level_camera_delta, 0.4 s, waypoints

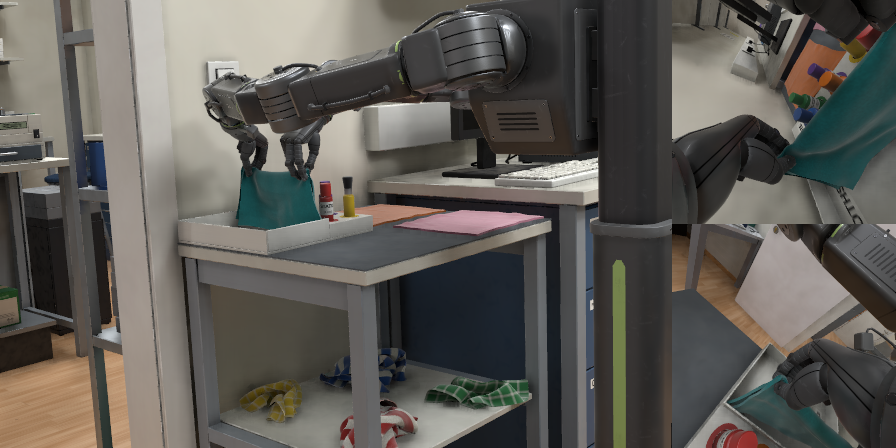R -68 162 1678, 0 100 0, -69 0 -72, 0, tips 13 38 102, 21 49 105, 5 48 104, -9 36 47, -19 35 42. L -190 163 1795, -27 92 28, -61 6 -79, 0, tips 17 -39 101, 19 -50 105, 5 -47 104, -9 -36 47, -18 -35 42. Base. Camera 1095, -1 15 99, 100 5 0

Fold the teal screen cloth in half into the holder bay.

R499505501499499499500t506533477i495477488m498480488r500499501l500500500 L500504501513499496500t503468477i497522489m499518489r501501501l501501501 B501501500
